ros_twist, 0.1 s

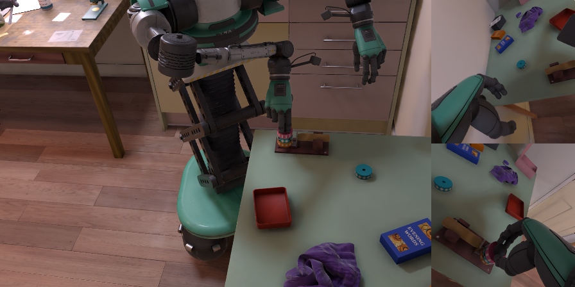R 412 45 84, 0 0 -100, 85 -53 0, 19, tips 16 31 124, 23 65 125, 5 65 125, -10 42 56, -22 42 51. L 426 300 180, 1 1 -100, -97 23 0, 54, tips 15 -12 124, 24 -81 126, 6 -81 125, -10 -41 66, -21 -39 60. Base. Camera 1336 -498 993, -70 24 -67, 41 91 -10

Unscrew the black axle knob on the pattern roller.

right_twist: {linear: {x: 0.002, y: -0.006, z: -0.001}, angular: {x: 0.00, y: 0.00, z: 1.90}}
right_gripper: {position: 0.004}
right_thumb: {thumb_x: 0.000, thumb_y: 0.000, thumb_z: 0.000}
right_index: {index_x: 0.000, index_y: 0.000, index_z: 0.000}
right_middle: {middle_x: 0.000, middle_y: 0.000, middle_z: 0.000}
right_ring: {ring_x: 0.000, ring_y: 0.000, ring_z: 0.000}
right_little: {little_x: 0.000, little_y: 0.000, little_z: 0.000}
left_twist: {linear: {x: 0.000, y: 0.000, z: 0.000}, angular: {x: 0.00, y: 0.00, z: 0.00}}
left_gripper: {position: 0.054}
left_thumb: {thumb_x: 0.000, thumb_y: 0.000, thumb_z: 0.000}
left_index: {index_x: 0.000, index_y: 0.000, index_z: 0.000}
left_middle: {middle_x: 0.000, middle_y: 0.000, middle_z: 0.000}
left_ring: {ring_x: 0.000, ring_y: 0.000, ring_z: 0.000}
left_little: {little_x: 0.000, little_y: 0.000, little_z: 0.000}
cmd_vel: {linear: {x: 0.000, y: 0.000}, angular: {z: 0.00}}
